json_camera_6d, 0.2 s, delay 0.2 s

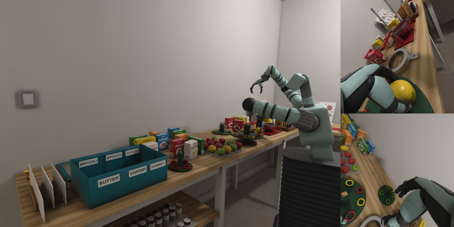R 718 -177 1671, -1 99 14, -83 -9 56, 55, tips 13 5 104, 18 73 105, 3 73 105. L 726 135 1633, -1 99 14, -14 14 -98, 46, tips 12 -8 104, 18 -65 105, 3 -69 105. Base. Camera 479, 1 -99 -15
{"right": {"position": [0.718, -0.177, 1.671], "rotation": [-0.563, 0.117, -0.819, -0.827, -0.085, 0.556], "gripper": 0.055, "thumb": [0.013, 0.005, 0.104], "index": [0.018, 0.073, 0.105], "middle": [0.003, 0.073, 0.105]}, "left": {"position": [0.726, 0.135, 1.633], "rotation": [0.990, 0.028, -0.139, -0.142, 0.141, -0.980], "gripper": 0.046, "thumb": [0.012, -0.008, 0.104], "index": [0.018, -0.065, 0.105], "middle": [0.003, -0.069, 0.105]}, "base": [0.000, 0.000, 0.000]}

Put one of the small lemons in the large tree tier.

{"right": {"position": [0.718, -0.177, 1.671], "rotation": [-0.563, 0.118, -0.818, -0.827, -0.085, 0.556], "gripper": 0.056, "thumb": [0.013, 0.005, 0.104], "index": [0.018, 0.073, 0.105], "middle": [0.003, 0.073, 0.105]}, "left": {"position": [0.726, 0.137, 1.633], "rotation": [0.991, 0.026, -0.128, -0.130, 0.141, -0.981], "gripper": 0.052, "thumb": [0.012, -0.005, 0.104], "index": [0.018, -0.068, 0.106], "middle": [0.003, -0.072, 0.105]}, "base": [0.000, 0.000, 0.000]}
